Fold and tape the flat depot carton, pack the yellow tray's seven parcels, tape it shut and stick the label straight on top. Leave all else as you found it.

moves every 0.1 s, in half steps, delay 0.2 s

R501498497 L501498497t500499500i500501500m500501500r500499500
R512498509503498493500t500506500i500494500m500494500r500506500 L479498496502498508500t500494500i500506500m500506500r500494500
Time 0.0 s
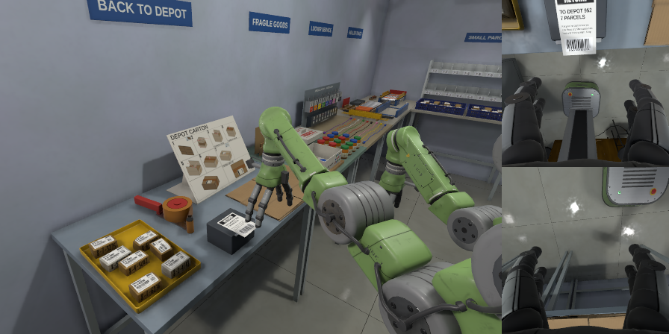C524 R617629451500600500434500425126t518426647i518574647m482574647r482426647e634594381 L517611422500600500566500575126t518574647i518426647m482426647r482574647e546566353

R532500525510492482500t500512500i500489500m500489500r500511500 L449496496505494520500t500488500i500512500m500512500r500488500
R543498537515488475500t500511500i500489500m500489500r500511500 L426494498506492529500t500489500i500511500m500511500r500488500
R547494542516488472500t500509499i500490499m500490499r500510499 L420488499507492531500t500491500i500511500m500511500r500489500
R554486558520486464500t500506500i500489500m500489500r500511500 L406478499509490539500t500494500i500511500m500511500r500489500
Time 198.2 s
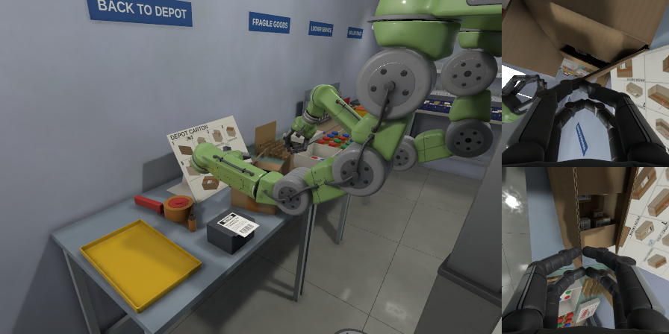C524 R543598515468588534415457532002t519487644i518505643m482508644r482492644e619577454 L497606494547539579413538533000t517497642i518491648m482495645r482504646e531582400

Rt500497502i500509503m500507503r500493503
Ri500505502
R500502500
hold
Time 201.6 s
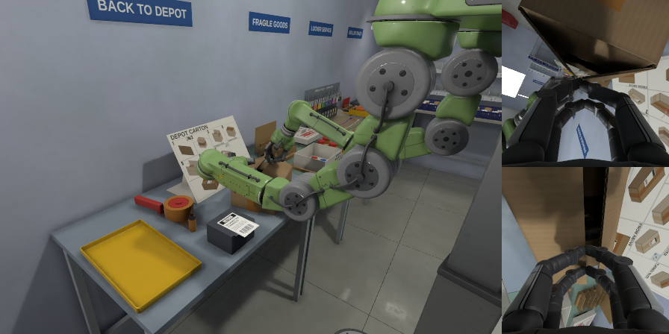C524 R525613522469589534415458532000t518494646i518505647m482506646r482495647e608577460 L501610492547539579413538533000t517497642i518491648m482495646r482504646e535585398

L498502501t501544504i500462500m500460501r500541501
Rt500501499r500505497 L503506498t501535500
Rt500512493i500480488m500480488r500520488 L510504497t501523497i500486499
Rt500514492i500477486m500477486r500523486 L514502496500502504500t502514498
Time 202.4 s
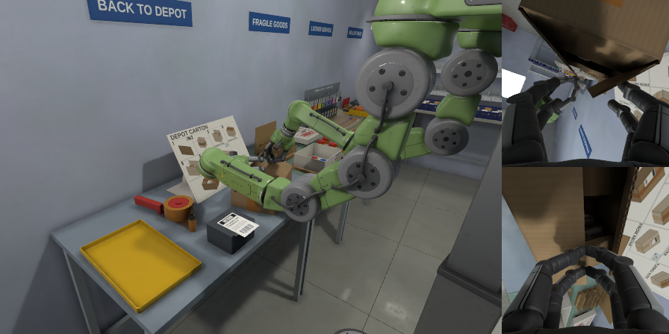C524 R525613522469589534415458532000t518495645i518505646m482505646r482495646e608577460 L503609492546540580412533534086t518556645i518454647m482454646r482546646e536586397

Ri500498499 L521518492515500540500t500490501
Rt500510494i500482489m500482489r500518489 L513512494508500525500t500488502
Rt500519488i500472480m500471480r500529479 L508506498t500487502
Ri500472480m500472480 Lt500491501i500502500m500502500r500498500
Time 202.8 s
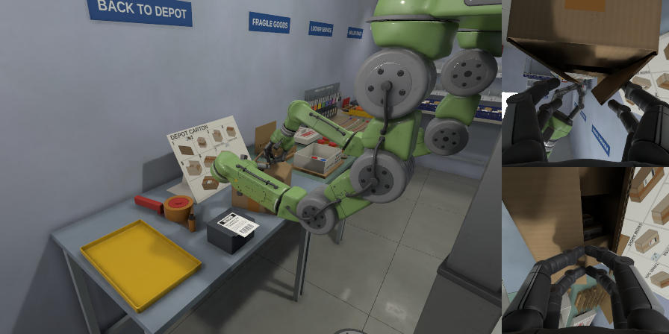C524 R525613522469589534415458532000t518493645i518506646m482507646r482494646e608577460 L506612491534542584407504536087t519557645i518454647m482454646r482546646e546590391

Rt500512493i500481488m500480487r500520487 Lt500489501i500509500m500509500r500491500
Rt500491502i500506503m500507502r500493502 Lt499486500i500515499m500515499r500485499
R502496499t500487502i500515503m500515502r500485502 L508502498502500499500t500485500i500516499m500514499r500486499
R509486499t500482502i500520503m500520502r500480502 L512510497500496500500t500490500i500511499m500505500r500495500
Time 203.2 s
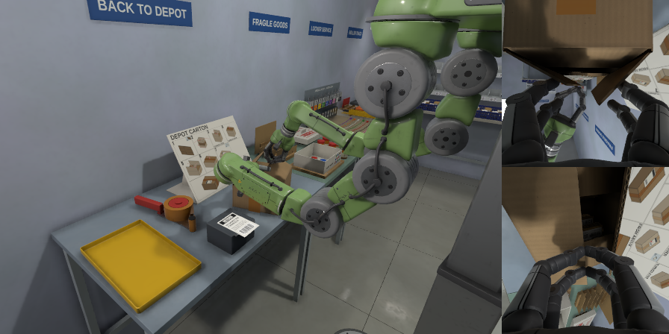C524 R525613522469589534415458532000t518494643i518504644m482505644r482495644e608577460 L506613490532543585406500535083t519553646i518454647m482457646r482543646e547591390

R516472500t500482501i500521501m500520501r500480501 L517518494500492500500t500494500i500506500m500497501r500503501
R518462499t500484501i500518500m500518501r500482501 L516526495t500496500i500501500m500493501r500507501
R518456499t500485500i500517499m500516500r500483500 L511532495t500497500i500498500m500493500r500507500
R517452501t500489500i500513499m500512500r500487500 L508536498t501498500i500496501m500494500r500506500
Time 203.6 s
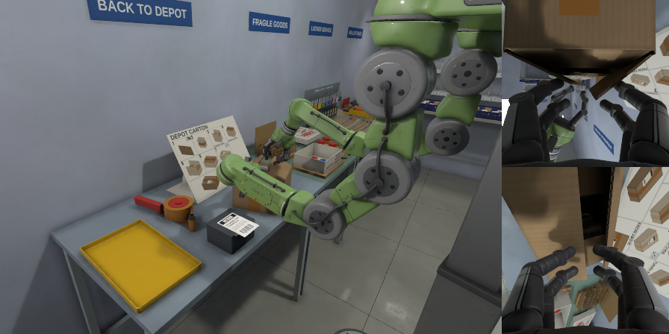C524 R526610522469589534415458532030t518476646i518522647m482523646r482477646e608576460 L508614490530542586406499533072t518548646i518461646m482467646r482533646e549591388

R517450501t500494500i500508500r500493500 L506540499t501499500i500495501m500495500r500505500
R512452500i500503500m500503500 L506536499t501498500m500496500r500504500
R505456501 L503526498m500497500r500503500
R503458501t500501500m500499500 L503500498i500495500
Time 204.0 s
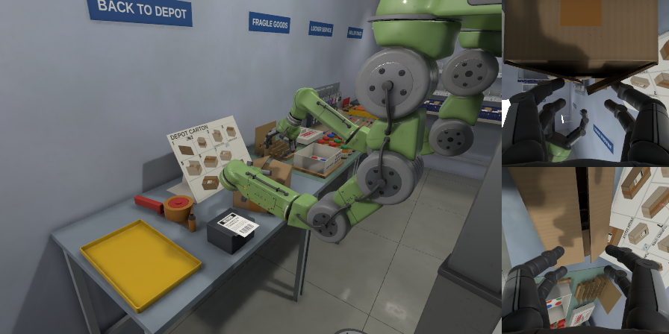C524 R530600522468588535415457532062t518461646i518539647m482539646r482461647e609574460 L509618490529541587405499532068t517545646i518461646m482459646r482541646e550592388

R503464501i500499500r500501500 L503474498i500494500m500498500r500502500
R502478499 L505444497
L505426497
Rt500501501m500499500r500501500 L503414498t501496500i500506500m500505500r500495500
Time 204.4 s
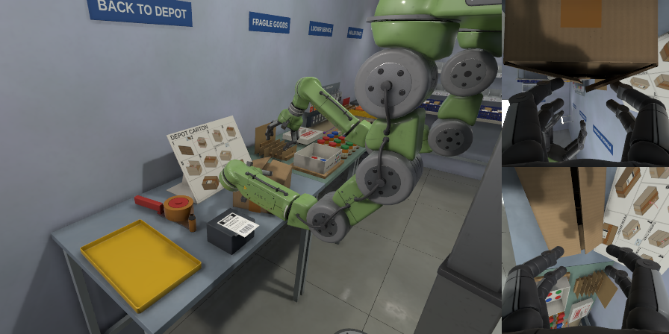C524 R531592522469589534415458532062t518461646i518539647m482539646r482460647e608570461 L508616490529542586405499532072t517546646i518458646m482457646r482543646e550592387

L503420498
R502498499 L504450500t500501500i500499500m500497500r500503500
L503482501r500505500
hold
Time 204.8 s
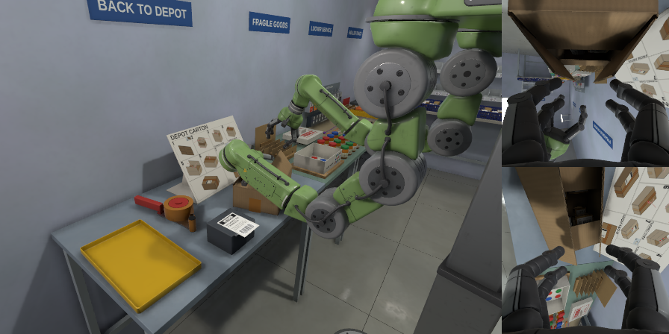C524 R531591522469589534415458532061t518462647i518539647m482539646r482461647e608570461 L509600490529542586405500532069t518544646i518459646m482459646r482541646e549590388

hold
hold
hold
R507496496 L505496497
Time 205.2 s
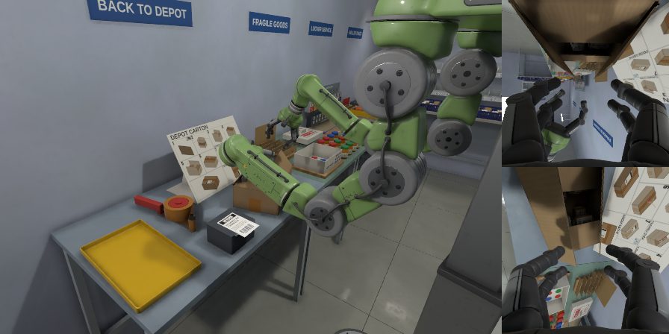C524 R531591522469589534415458532061t518462647i518539647m482538646r482461647e607569462 L509598490529542586405500532075t518545646i518455646m482454646r482545646e549589389

R509494495 L507494496
L507496496
hold
hold
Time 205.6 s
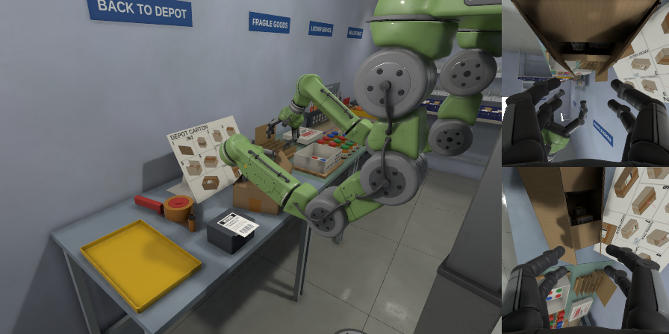C524 R531590521469589534415458532061t518462647i518539647m482538646r482461647e608570461 L509597489529542586405500532075t518545646i518455646m482454646r482546646e549589388

hold
L502498499
hold
L501496497
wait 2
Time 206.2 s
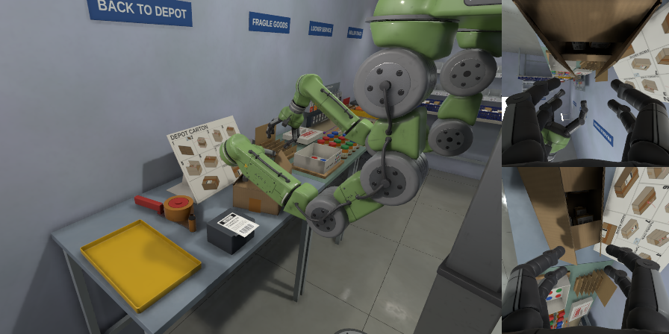C524 R531590521469589534415458532061t518462647i518539647m482538646r482461647e608569461 L510597489529542586405500532075t518545646i518455646m482454646r482546646e550589388

hold
R516498514498492492500 L493484492499502498500
R531498532495484484500 L486468485501506497500
R547496551491478477500 L481458481501508495500
R556496562488472472500 L480456482501510495500
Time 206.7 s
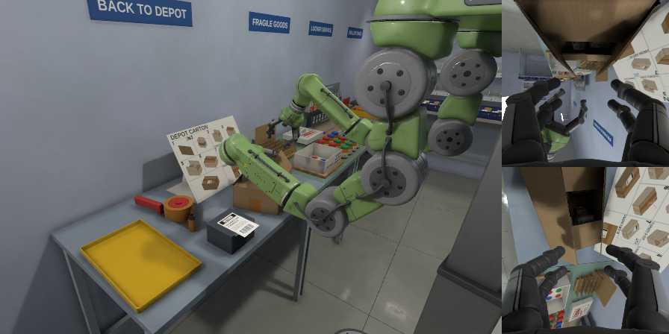C524 R533590522470590533414460531061t518462647i518539647m482538646r482461647e608569462 L509596489530542586405501533075t518545646i518455646m482454646r482546646e549589388

R562494568486468469500 L476448480501510495500
R564494571484466470500 L474440476501512497500
R567494572482466474500 L473436474502512499500
R567494572481466476500 L473436474500512500500
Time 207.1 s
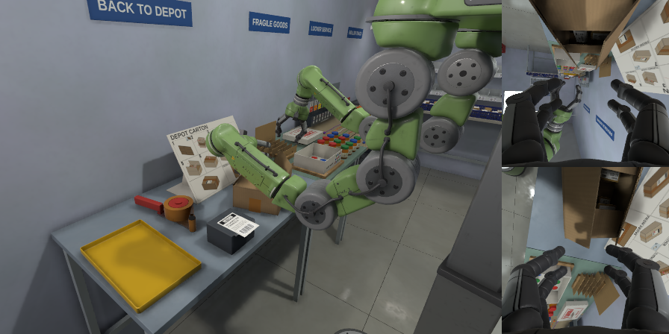C524 R544590535483596521403480515061t518462647i518539647m482538646r482461647e606561473 L504587485537540584408504539075t518545646i518455646m482454646r482546646e542585391

R567494572479464480500 L474438473498510501500
R566496570477464486500 L474438473499510503500
R565496568477464488500 L477444477500508504500
R563496565478466490500 L480452482500508504500
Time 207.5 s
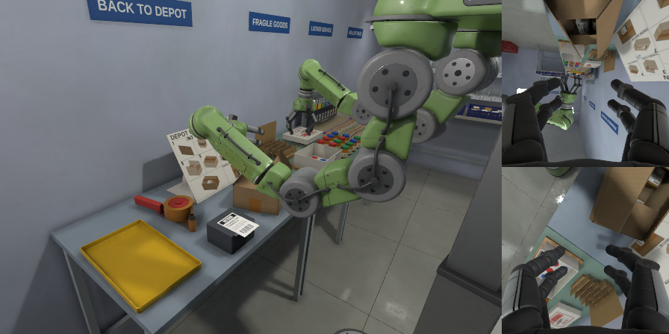C524 R558589550497600503401497490061t518462647i518539647m482538646r482461647e604549488 L498573479544540581411504546075t518546646i518455646m482454646r482546646e533579394

R550494552482472494500 L482458483499506505500
R536494537489480497500 L485462483499506505500
R520496518495490499500 L493478488
L499492494
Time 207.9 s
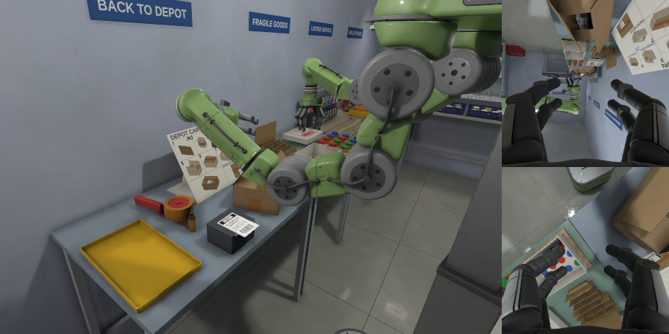C524 R571589563505599486406500466061t518462647i518539647m482538646r482461647e605536504 L493563475547542578414501551075t518546646i518455646m482454646r482546646e525572396

hold
hold
hold
hold
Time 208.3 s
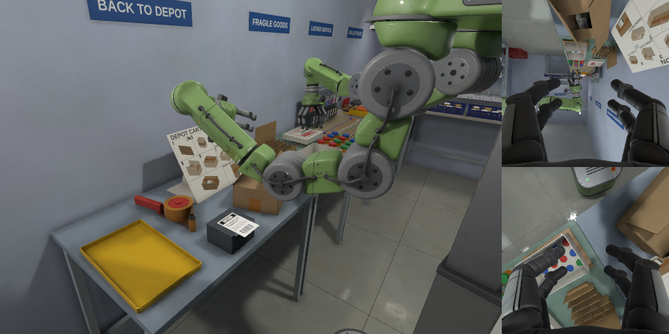C524 R573588566507598483408500462061t518462647i518539647m482538646r482461647e605534508 L492560474547543577415500552075t518546646i518455646m482454646r482546646e524570396

R502498496
R501498495
hold
hold
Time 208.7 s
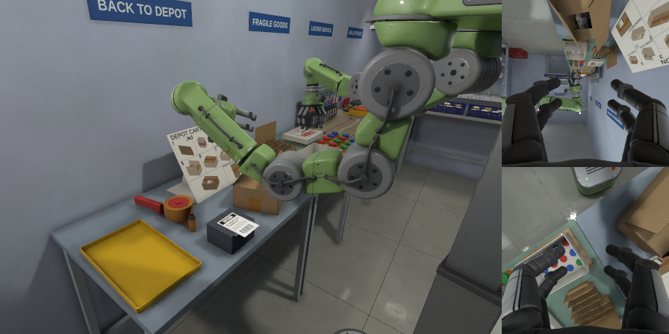C524 R573588566507598483407500462061t518462647i518539647m482538646r482461647e605534507 L492560474547543577415500552075t518546646i518455646m482454646r482546646e524570396

hold
B501501503
B504504511
B509508522
B513513535
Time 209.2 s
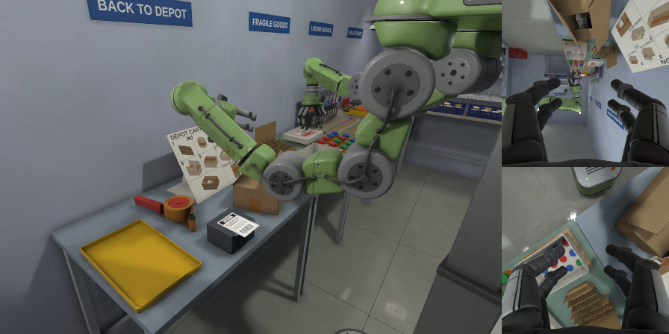C524 R573588565507598483408500462061t518462647i518539647m482538646r482461647e604534507 L492560474547543577415500552075t518546646i518455646m482454646r482546646e523570396

R492498495 B517518546
B520522556
B524525564
B526528571
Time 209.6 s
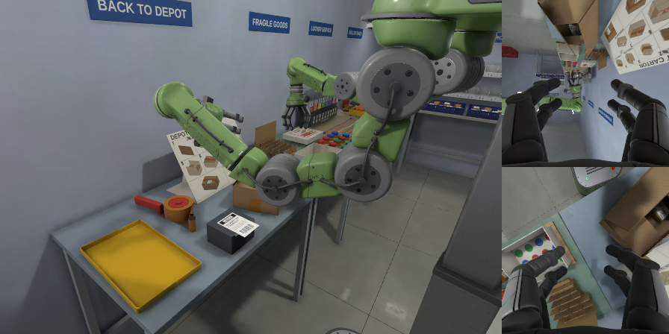C524 R550589562508598484412499453061t518462647i518539647m482538646r482461647e586534506 L478560463539543581410500544075t518546646i518455646m482454646r482546646e516570388

B527529575
B527530578
B528531579
B528531578
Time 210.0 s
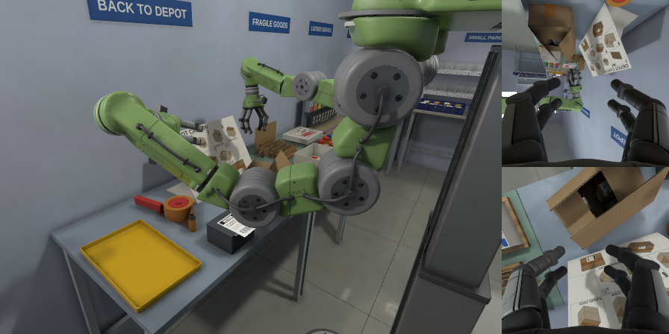C524 R500589545511598486423500436061t518462647i518539647m482538646r482461647e548534499 L450561434522543588403500524075t518546646i518455646m482454646r482546646e504570368

B527529575
B525527570
B522525563
B520522555
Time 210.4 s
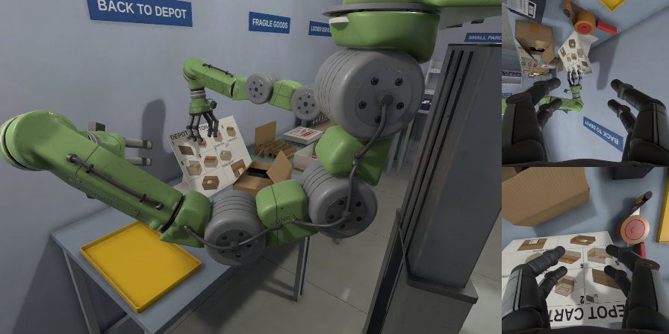C524 R451589514514598489440500420061t518462647i518539647m482538646r482461647e508534481 L428561394501543591400500501075t518546646i518455646m482454646r482546646e495570343

B516517545
B513512535
B508508523
B504504511
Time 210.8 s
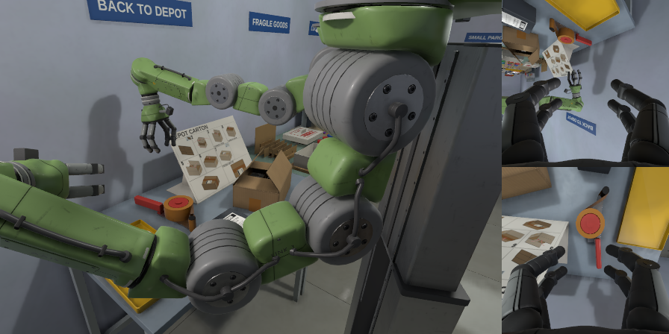C524 R420588485516598492454500411061t518462647i518539647m482538646r482461647e482534462 L417561363486542590401500485075t518546646i518455646m482454646r482546646e492570324

hold
hold
hold
hold
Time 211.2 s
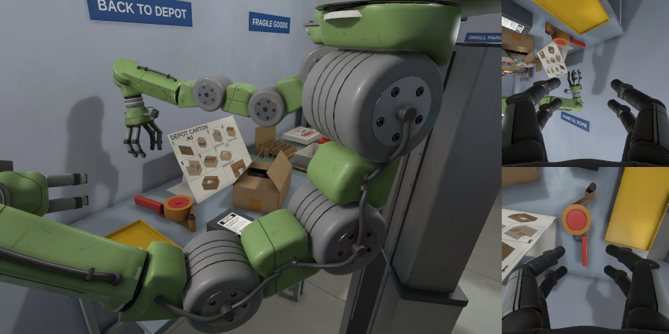C524 R413588477516598493458500409061t518462647i518539647m482538646r482461647e476534456 L416561355482542589402500480075t518546646i518455646m482454646r482546646e492571320

hold
hold
R503504498 L502504499
R504514500e498516501 L504514500e497516499
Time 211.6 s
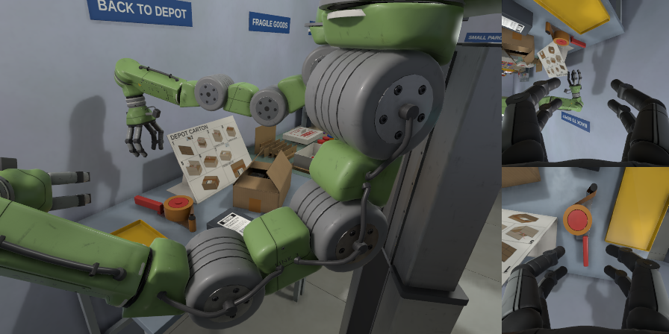C524 R413588478516598492458500409061t518462647i518539647m482538646r482461647e476534457 L416560356482543589402500480075t518546646i518455646m482454646r482546646e492570320

R505528501e497530502 L505528501e497530499
R504538500e496540500 L503540501e497540499
R503546501e497544499 L500548500e498544501
R503552498e497548499 L502552499e500546500
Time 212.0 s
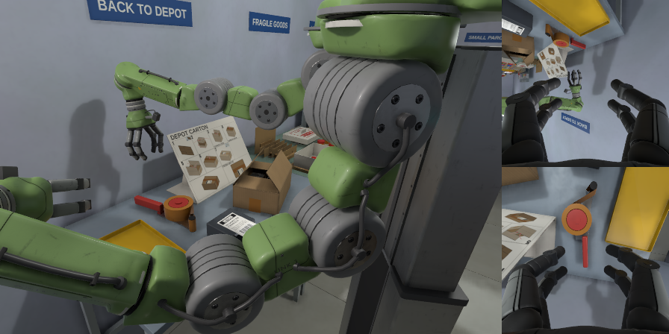C524 R413592478516598492458500409061t518462647i518539647m482538646r482461647e476538457 L416564355482543589402500480075t518546646i518455646m482454646r482546646e492574320

R503546498e497546499 L503546498e498544501
R504540500e497542499 L503538498e497542499
R504538500e496540500 L503538501e496542500
R504538500e496540500 L503540501e496542500
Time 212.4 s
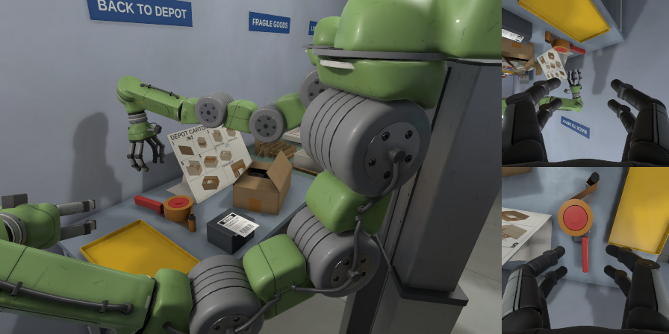C524 R413603478516598492458500409061t518462647i518539647m482538646r482461647e476548457 L416575356482542589402500480075t518546646i518455646m482454646r482546646e493584320

R504542500e496542500 L503542501e497544499
R503542498e497544499 L502542499e497542499
R503540498e496542500 L502540499e497540499
R502538499e496540500 L502538499e497540499
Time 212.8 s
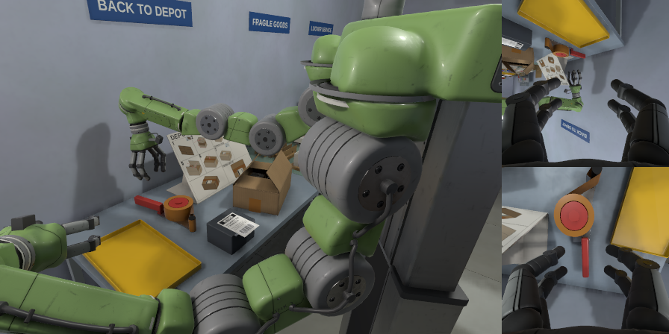C524 R413612478516598492458500409061t518462647i518539647m482538646r482461647e476557457 L416584356482542589402500480075t518546646i518455646m482454646r482546646e492593320

R504540500e497540502 L503540501e497542499
R504538500e498540501 L503538501e497542499
R504532500e497536499 L503532501e495538499
R503518501e496524500 L502520499e495526499
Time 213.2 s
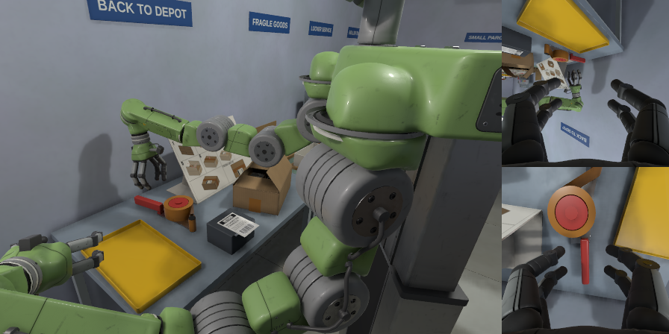C524 R413621478516598492458500409061t518462647i518539647m482538646r482461647e476566457 L416593356482542589402500480075t518546646i518455646m482454646r482546646e492602320

Le493512497
hold
L504498500
hold
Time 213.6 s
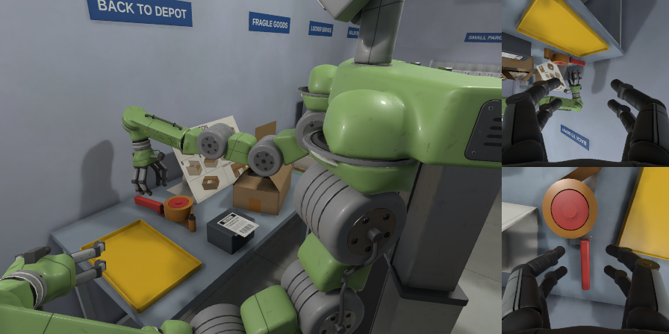C524 R413625478516598492458500409061t518462647i518539647m482538646r482461647e476571457 L416598356482543589402500480075t518546646i518455646m482454646r482546646e492608320

R503500498
R503514498t500504500i500496500m500496500r500504500
R502558499t500510500i500490500m500491500r500510500
R501592502t500512500i500488500m500488500r500512500
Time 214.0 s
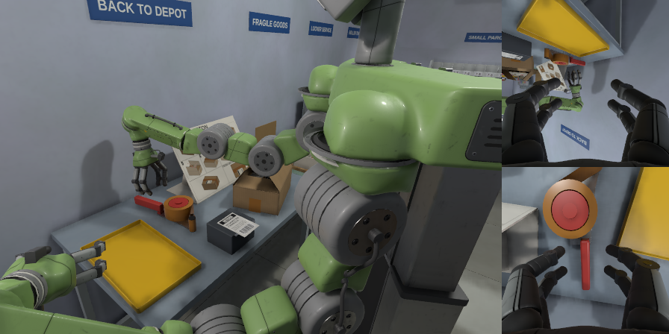C524 R413625478516598492458500409061t518462647i518539647m482538646r482461647e476571457 L416597356482543589402500480075t518546646i518455646m482454646r482546646e492608320

R503582501501500502500t500513500i500488500m500488500r500512500
R503554501t500513500i500487500m500488500r500513500
R504534500t500513500i500487500m500488500r500513500
R504520500t500506500i500487500m500488500r500513500
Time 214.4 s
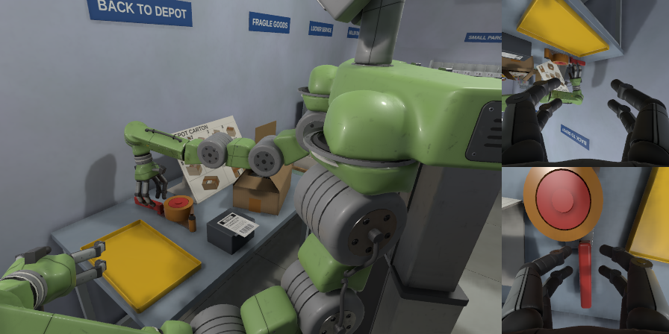C524 R413640478516598492458500409037t518475647i518527647m482527647r482473647e476580457 L416598356482543589402500480075t518546646i518455646m482454646r482546646e492608320

R503508498t500501499i500494499m500495500r500506499
Rt500505498i500495498m500497499r500504498
Rt500518493i500480491m500481492r500520491
Rt500527487i500467482m500468482r500534481
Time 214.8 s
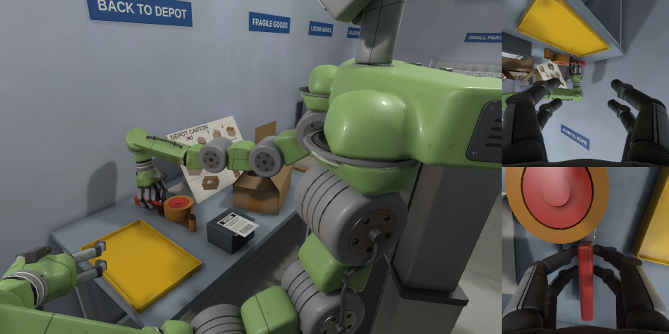C524 R413645478516599493458500409019t518483648i518517648m482518647r482483648e476583457 L416597355482542589402500480075t518546646i518455646m482454646r482546646e492608320

Rt500533481i500458473m500459474r500542473
Rt500531482m500460475r500540475
Ri500459474
hold
Rm500459475r500540475
Ri500458473m500459474
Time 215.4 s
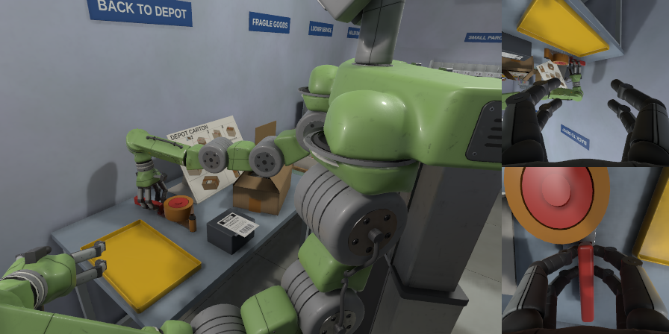C524 R413645478516598493458500409015t518485646i518517646m482517646r482486646e476583457 L416597356482542589402500480075t518546646i518455646m482454646r482546646e492608320

R502492499 L502498503
R502466499 L500496516
R502432499 L497494530
R504402500502500503500 L498492539
R506384499502500508500 L498490543500498500500
R506376499505500516500 L496490551
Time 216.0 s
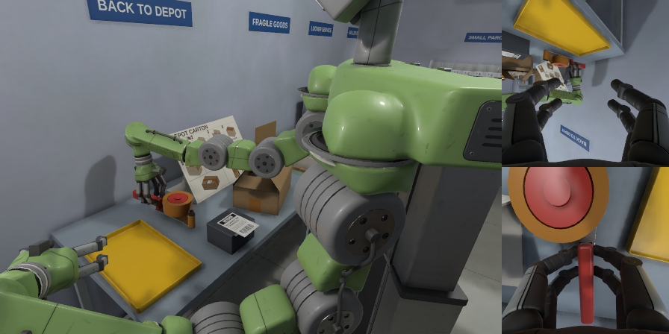C524 R413637478515599493458500409015t518485646i518516647m482516646r482485646e477580456 L415597360483543589402501480075t518546646i518455646m482454646r482546646e491608321

R506374499508500521500 L494490560500498500500
R506376499508500521500 L495488564500498500500
R506376499508500521500 L495488564
R506376499507500524500 L493488562501498502500
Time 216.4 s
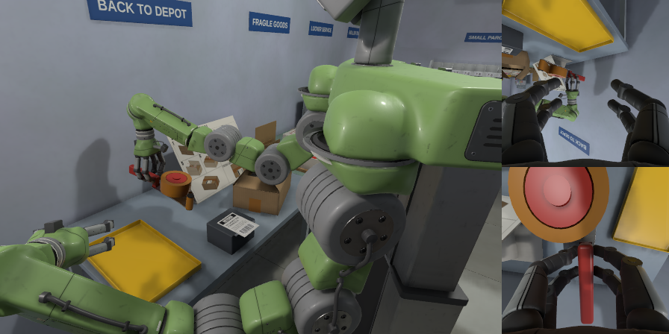C524 R413612478501600498458499409015t518485646i518516647m482516646r482485646e482572455 L414595372482543588402501479075t518546646i518455646m482454646r482546646e490608325

R506376499507500524500 L494488560501496502500
R506380499509500523500 L495490550
R505390497508500521500 L498492539
R505410497507500515500 L498494532
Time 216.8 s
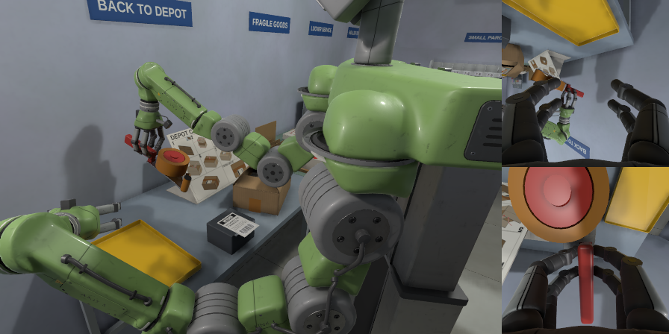C524 R413587478483598504458496409015t518485646i518516646m482516646r482485646e488563453 L412593385480543588403501478075t518546646i518455646m482454646r482546646e489608331

R503436498505500511500 L498494524501498502500
R503468498 L499496514
L502498503
hold
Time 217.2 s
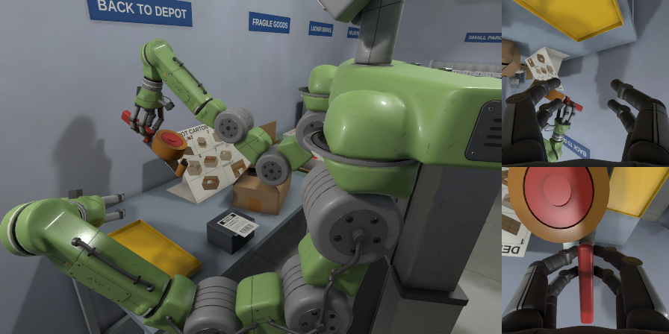C524 R413571478471595508459496409015t518485646i518516646m482516646r482485646e490556452 L411592392479542588403500477075t518546646i518455646m482454646r482546646e488608334

R503496498
hold
R503496498501500497500
hold
L502498496
hold
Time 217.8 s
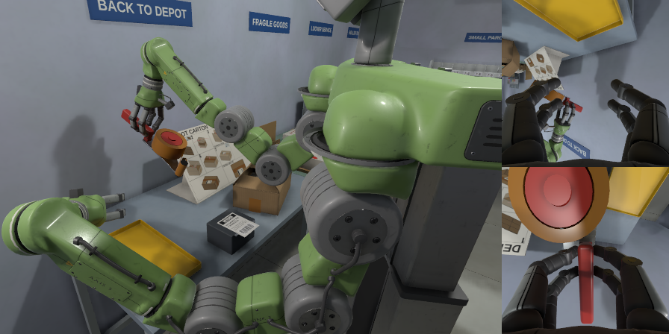C524 R413570478471595508459496409015t518485646i518516646m482516646r482485646e490556452 L411592392479542588403500477075t518546646i518455646m482454646r482546646e488608334

L503498498
R505494497
hold
B497497496
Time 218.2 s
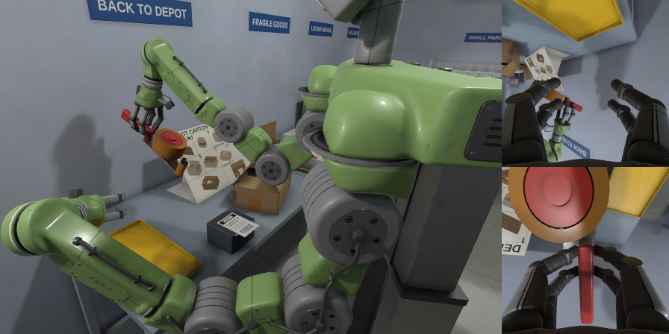C524 R413571478472596509459496409015t518485646i518516646m482516646r482485646e490556452 L411592392479542588403500477075t518546646i518455646m482454646r482546646e488608334

B490492486
R505496501499500498500 B480484473
B470477460
B462471450
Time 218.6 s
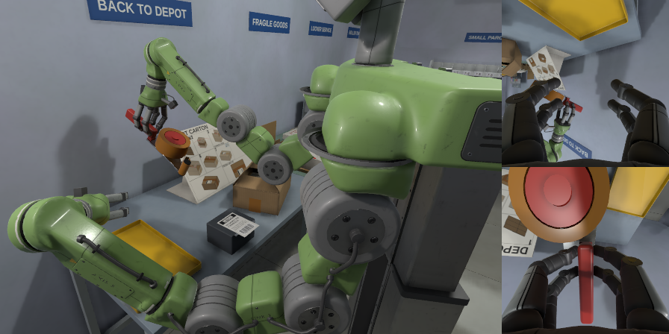C524 R417571482472596510456497410015t518485646i518517647m482516646r482485646e493555454 L413593397482542589402501479075t518546646i518455646m482454646r482546646e489608337

B455467441
L507498500500500500500 B450464435
B447462430
B447462429
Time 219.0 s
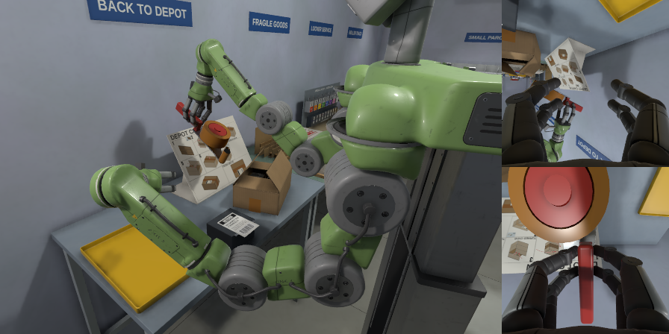C524 R456570515474596513443496418015t518485646i518516646m482516646r482485646e522555471 L438592430495542590400500495075t518546646i518455646m482454646r482546646e501608356

B447462430
B450464434
B455467440
R500496493 B462472448
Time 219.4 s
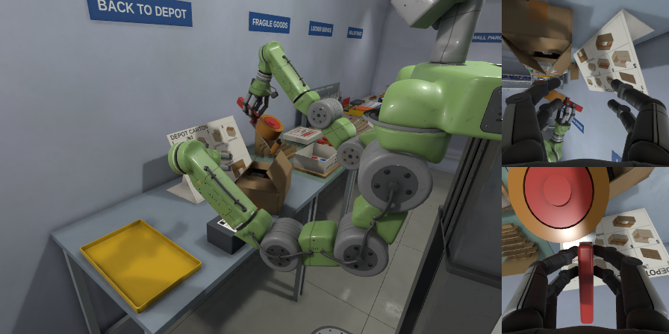C524 R511570546477596518427495431015t518485646i518516646m482516646r482485646e567555490 L476592467514542589401500516075t518546646i518455646m482454646r482546646e523608381

B470477459
B478483471
B488490484
hold
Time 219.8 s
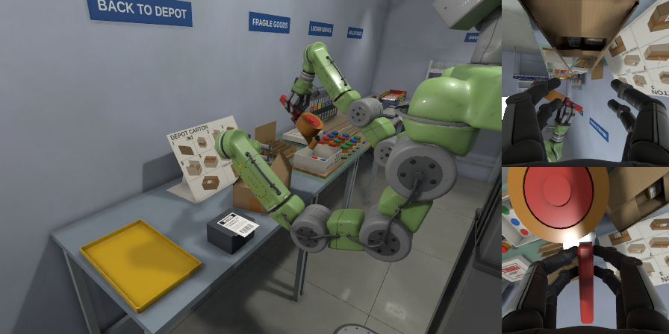C524 R553570560479596521418495443015t518485646i518516646m482516646r482485646e602555497 L507592487527542586404500530075t518546646i518455646m482454646r482546646e542608396

hold
hold
hold
hold
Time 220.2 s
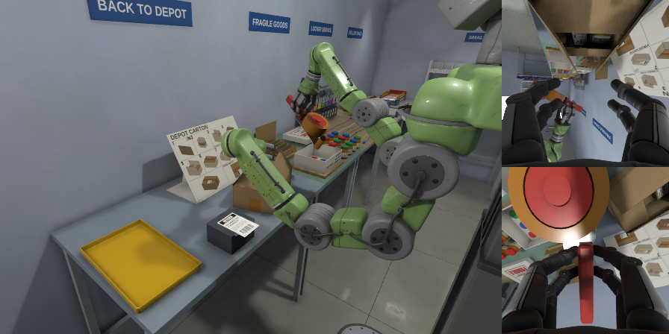C524 R557571561480596522417496444015t518485646i518516646m482516646r482485646e609555498 L510592489529542586405501531075t518546646i518455646m482454646r482546646e546608399

hold
hold
hold
hold
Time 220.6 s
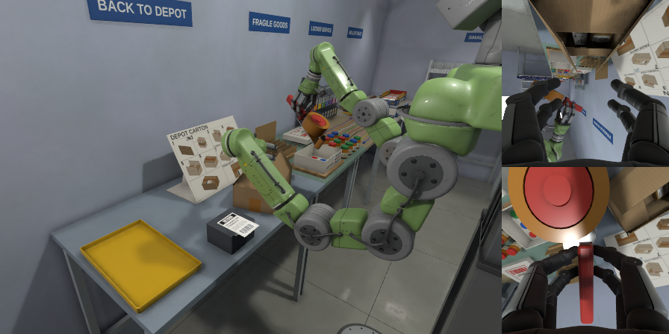C524 R558570561480596522417496444015t518485646i518516646m482516646r482485646e609555498 L511592489528542586405500531075t518546646i518455646m482454646r482546646e546608399

hold
R501508509491492508500
R499520526482484520500
R497532546474476534500
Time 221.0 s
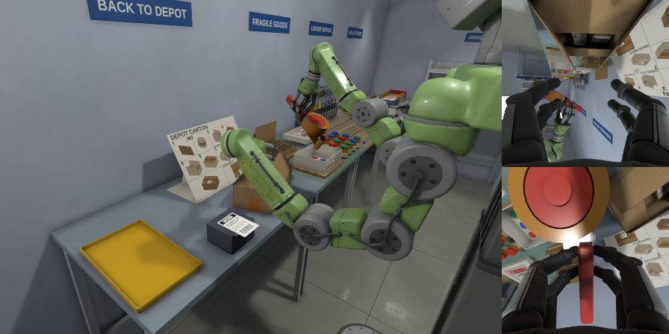C524 R557571561480596521418495443015t518485646i518516646m482516646r482485646e609555498 L510592489529542586405500531075t518546646i518455646m482454646r482546646e546608399

R494538560471472548500
R492532568471474560500
R493522570475482567500
R492510568483494571500
